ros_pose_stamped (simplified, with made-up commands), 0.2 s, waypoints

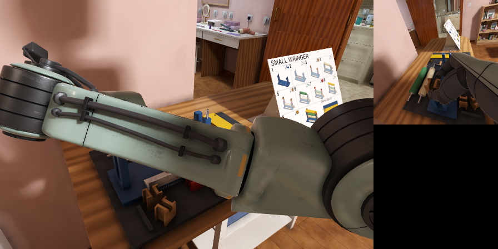R 672 274 212, 71 -1 -70, -3 -100 -2, 14, tips 19 32 149, 21 76 150, 8 54 76, -13 51 67. Base. Camera 219 388 474, 71 -48 -51, -55 -84 2
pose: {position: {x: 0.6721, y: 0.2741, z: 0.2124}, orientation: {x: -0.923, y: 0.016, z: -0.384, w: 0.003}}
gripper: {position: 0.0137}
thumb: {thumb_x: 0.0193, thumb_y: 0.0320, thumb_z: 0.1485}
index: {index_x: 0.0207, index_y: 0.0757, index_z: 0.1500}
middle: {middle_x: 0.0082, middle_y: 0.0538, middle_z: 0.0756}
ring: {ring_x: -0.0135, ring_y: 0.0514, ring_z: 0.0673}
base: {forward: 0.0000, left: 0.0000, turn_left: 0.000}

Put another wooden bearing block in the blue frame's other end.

pose: {position: {x: 0.6717, y: 0.2734, z: 0.2013}, orientation: {x: -0.923, y: 0.015, z: -0.383, w: 0.006}}
gripper: {position: 0.0000}
thumb: {thumb_x: 0.0213, thumb_y: 0.0509, thumb_z: 0.1437}
index: {index_x: 0.0236, index_y: 0.0574, index_z: 0.1443}
middle: {middle_x: 0.0081, middle_y: 0.0540, middle_z: 0.0762}
ring: {ring_x: -0.0135, ring_y: 0.0515, ring_z: 0.0672}
